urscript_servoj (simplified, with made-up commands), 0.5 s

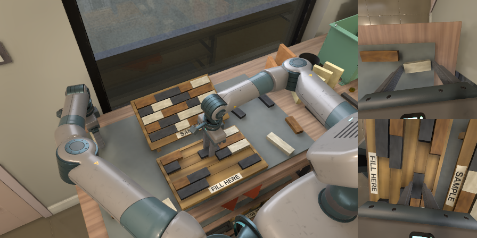R joints 83 20 -92 113 -98 89 4, 497 -17 48, 0 0 -100, 100 -1 0, 33. L joints 90 30 -107 46 102 -78 -69, 789 376 34, 0 0 -100, 99 11 0, 103. Torso joints 639. Base. Camera 13 346 957, 58 -28 -77, -45 -89 -2
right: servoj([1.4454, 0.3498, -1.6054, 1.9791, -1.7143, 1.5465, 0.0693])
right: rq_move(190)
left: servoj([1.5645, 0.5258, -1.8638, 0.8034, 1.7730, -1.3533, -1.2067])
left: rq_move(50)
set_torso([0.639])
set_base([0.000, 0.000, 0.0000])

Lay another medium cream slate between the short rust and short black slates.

right: servoj([1.4418, 0.3535, -1.6062, 1.9766, -1.7168, 1.5425, 0.0626])
right: rq_move(164)
left: servoj([1.5618, 0.5243, -1.8620, 0.8001, 1.7727, -1.3524, -1.2081])
left: rq_move(130)
set_base([0.000, 0.000, 0.0004])
